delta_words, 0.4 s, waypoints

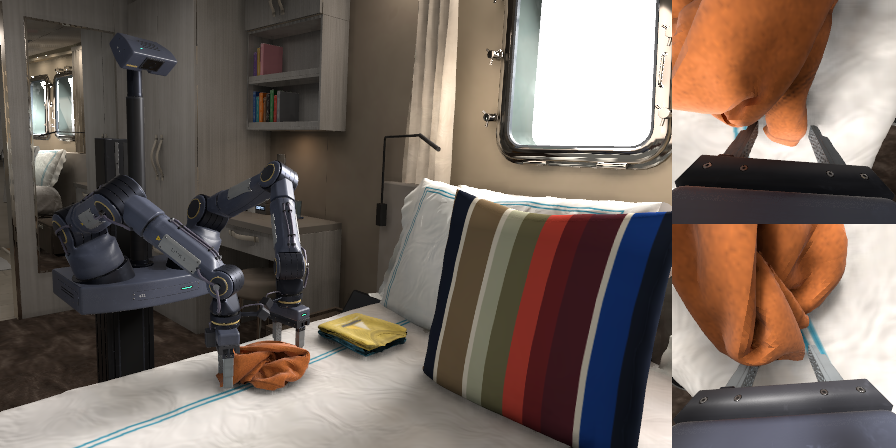R -239 533 1097, 0 100 0, 35 0 -93, 68. L -110 533 1266, 0 100 0, -75 0 66, 72. Base. Camera 548, 1 15 99, 100 -3 0

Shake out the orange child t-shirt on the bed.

R down 6 L down 6 near 1 B500500500
